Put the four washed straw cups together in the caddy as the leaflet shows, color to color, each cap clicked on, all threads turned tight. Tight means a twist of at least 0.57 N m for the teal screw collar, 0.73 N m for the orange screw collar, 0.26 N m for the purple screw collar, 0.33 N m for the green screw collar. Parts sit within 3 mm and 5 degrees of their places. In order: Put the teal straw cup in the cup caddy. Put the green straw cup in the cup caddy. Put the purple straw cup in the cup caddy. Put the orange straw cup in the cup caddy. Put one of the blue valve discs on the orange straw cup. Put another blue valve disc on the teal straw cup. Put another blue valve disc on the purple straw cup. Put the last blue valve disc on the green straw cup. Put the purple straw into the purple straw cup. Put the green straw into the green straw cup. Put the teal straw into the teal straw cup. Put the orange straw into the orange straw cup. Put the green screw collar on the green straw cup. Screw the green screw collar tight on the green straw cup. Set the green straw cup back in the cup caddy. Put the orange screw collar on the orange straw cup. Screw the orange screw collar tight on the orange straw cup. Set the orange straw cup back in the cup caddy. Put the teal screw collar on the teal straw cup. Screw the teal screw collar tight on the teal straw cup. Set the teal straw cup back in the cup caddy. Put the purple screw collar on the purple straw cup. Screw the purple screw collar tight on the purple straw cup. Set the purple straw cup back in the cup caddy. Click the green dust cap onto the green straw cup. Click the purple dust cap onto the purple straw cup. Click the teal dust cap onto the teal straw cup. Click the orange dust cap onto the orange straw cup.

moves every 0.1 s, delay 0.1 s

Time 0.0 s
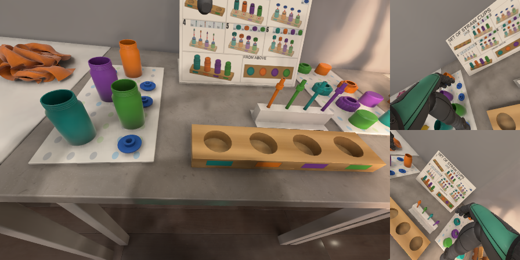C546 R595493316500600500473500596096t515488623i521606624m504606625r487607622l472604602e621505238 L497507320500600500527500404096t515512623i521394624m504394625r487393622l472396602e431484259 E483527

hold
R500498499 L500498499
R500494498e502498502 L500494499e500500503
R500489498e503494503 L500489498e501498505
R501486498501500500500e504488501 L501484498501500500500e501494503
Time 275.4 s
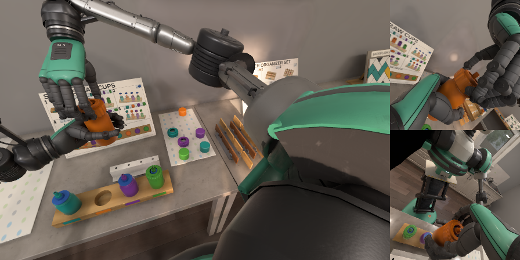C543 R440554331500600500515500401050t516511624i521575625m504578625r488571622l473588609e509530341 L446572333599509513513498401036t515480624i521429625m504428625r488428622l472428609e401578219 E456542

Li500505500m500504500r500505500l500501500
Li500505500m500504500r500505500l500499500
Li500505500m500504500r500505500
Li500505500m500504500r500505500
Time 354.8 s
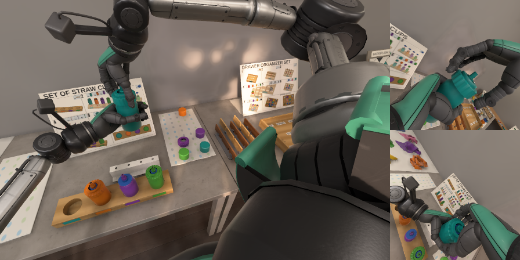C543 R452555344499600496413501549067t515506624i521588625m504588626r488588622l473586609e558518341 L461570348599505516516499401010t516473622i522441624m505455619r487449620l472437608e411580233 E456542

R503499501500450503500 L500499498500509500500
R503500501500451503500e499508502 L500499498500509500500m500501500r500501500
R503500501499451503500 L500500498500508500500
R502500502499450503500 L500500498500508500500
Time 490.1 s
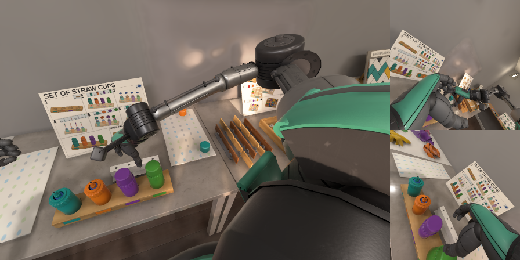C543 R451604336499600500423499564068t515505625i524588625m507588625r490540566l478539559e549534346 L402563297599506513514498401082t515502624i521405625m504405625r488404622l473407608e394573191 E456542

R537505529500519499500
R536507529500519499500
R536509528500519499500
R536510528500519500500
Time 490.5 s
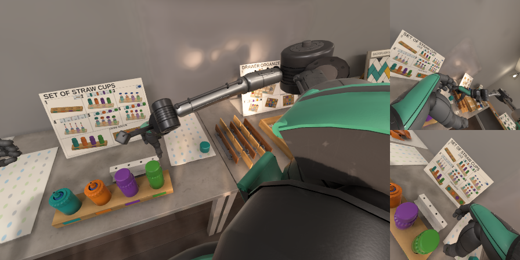C543 R467607349500600500445500584068t515505625i524588625m507588625r490540566l478539559e563536342 L402563297599506513514498401082t515502624i521405625m504405625r488404622l473407608e394573191 E456542

R536512528500519500500
R536513528501519499500
R536515528501519499500
R536516529500519500500
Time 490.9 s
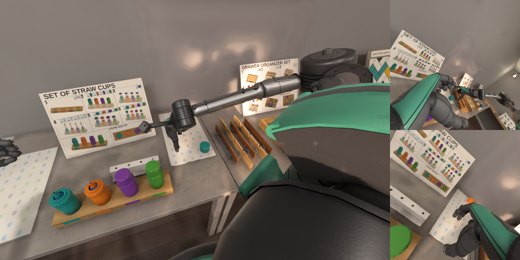C543 R483613361500600500471500596068t515505625i524588625m507588625r490540566l478539559e572538337 L402563297599506513514498401082t515502624i521405625m504405625r488404622l473407608e394573191 E456542

R536517529500519500500
R536519528500519499500
R536521528500518499500
R536523528501518500500
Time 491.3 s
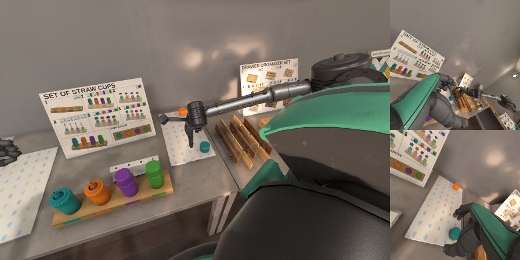C543 R497620372500600499496501600068t515505625i524588625m507588625r490540566l478539559e576539335 L402563297599506513514498401082t515502624i521405625m504405625r488404622l473407608e394573191 E456542

R532525525501517500500
R526525520500514500500
R517521513500509499500e493501505
R509516506501504499500e493499505
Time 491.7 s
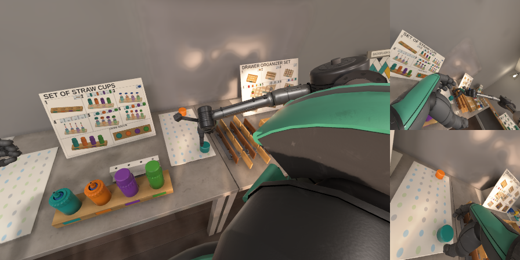C543 R510632382500600499520501598068t515505625i524588625m507588625r490540566l478539559e576541335 L402563297599506513514498401082t515502624i521405625m504405625r488404622l473407608e394573191 E456542

R503508503501501500500
hold
hold
hold
hold
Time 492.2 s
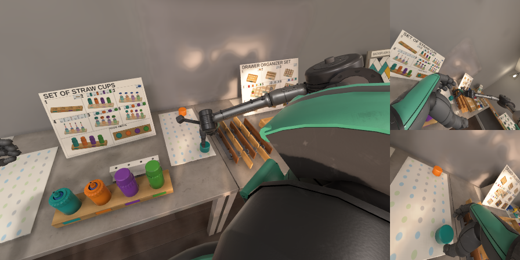C543 R511634383500600500521500598068t515505625i524588625m507588625r490540566l478539559e575541336 L403563297599506513514498401082t515502624i521405625m504405625r488404622l473407608e394573191 E456542

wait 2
R501506498i500499500
R502513497t500508500i500496500m500496500r500501499l500500499
R502519497t500502500i500498500m500498500r500501500l501500500
R502521498t500505500i500497500m500497500
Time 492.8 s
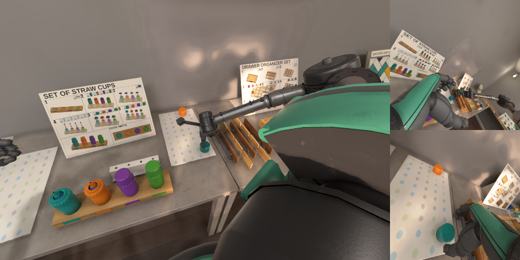C543 R511638382500600500521500598063t515509625i524586625m507587625r490540566l478539559e573542337 L403563297599506513514498401082t515502624i521405625m504405625r488404622l473407608e394573191 E456542

R501518500t500499500i500499500m500499500l500500501
R500513500i499500500
R500507500i500501500
hold
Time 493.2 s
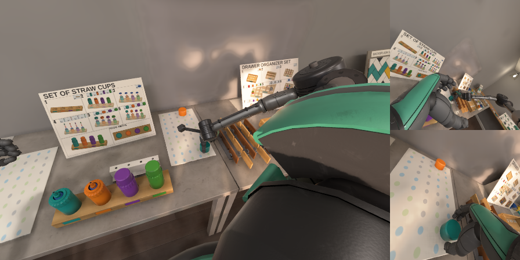C543 R512645382500600500521500598061t515509625i523585625m507585625r490541566l478539560e570543338 L403563297599506513514498401082t515502624i521405625m504405625r488404622l473407608e394573191 E456542

R500499500
hold
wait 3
Rt500504500i500495500m500495500
hold
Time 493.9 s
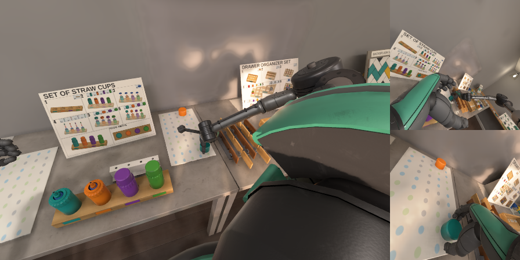C543 R512645382500600500521500598060t515509625i524584625m507584625r490541566l478539560e570543338 L403563297599506513514498401082t515502624i521405625m504405625r488404622l473407608e394573191 E456542

Rt500504500i500495500m500495500
Rt500504500i500495500m500495500
Rt500504500i500495500m500495500
Rt500504500i500495500m500495500
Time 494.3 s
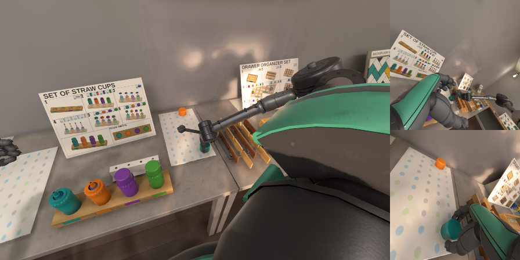C543 R512645382500600500521500598048t515515625i524578625m507577625r490541566l478539560e570543338 L403563297599506513514498401082t515502624i521405625m504405625r488404622l473407608e394573191 E456542

Rt500504500i500495500m500495500
Rt500501500i500499500m499500500
Rt501514498i499494499m500495499r500500498l501500498
Rt502528493i499488497m500489496r500500497
Rt503536489i498483496m500484494l501500497
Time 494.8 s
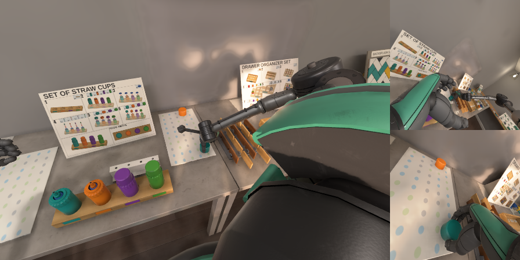C543 R512645382500600500521500598045t515515625i524575625m506575625r490541566l479539560e570543338 L403563297599506513514498401082t515502624i521405625m504405625r488404622l473407608e394573191 E456542

Rr500500497
Rt503535489i498480495m499482494r500500497l501500497
Rr500500497
Rr500500497l500500498
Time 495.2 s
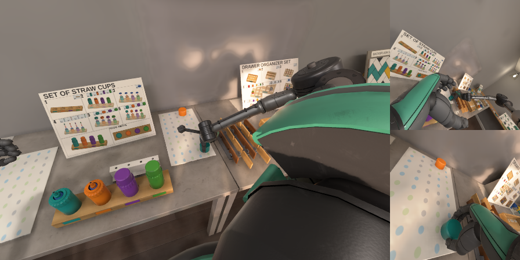C543 R512645382500600500521500598042t515518624i524575625m506575625r490540561l479539556e570543338 L403563297599506513514498401082t515502624i521405625m504405625r488404622l473407608e394573191 E456542

Rr500500497l500500498
hold
R500497500r500501497l500501498
R500492500
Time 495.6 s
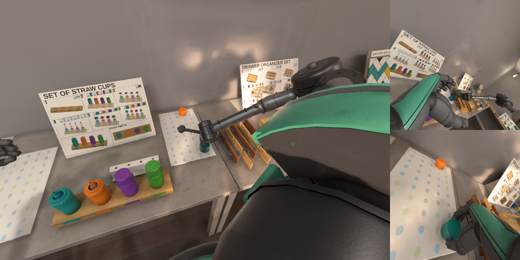C543 R512645382500600500521500598042t515518624i524575625m506575625r491540558l479540553e570543338 L403563297599506513514498401082t515502624i521405625m504405625r488404622l473407608e394573191 E456542

R500485500
R500478499r499501499l500501499
R500478500
R500482500
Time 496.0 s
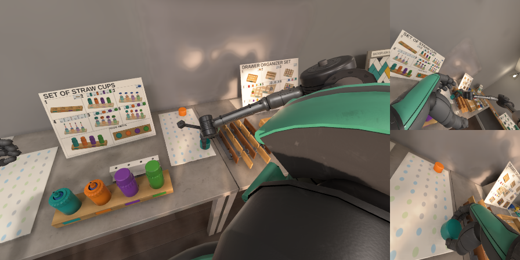C543 R512637382500600500521500598042t515518624i524575625m506575625r490542556l478541551e575541336 L403563297599506513513498401082t515502624i521405625m504405625r488404622l473407608e394573191 E456542

R500489500
hold
R500499500
hold
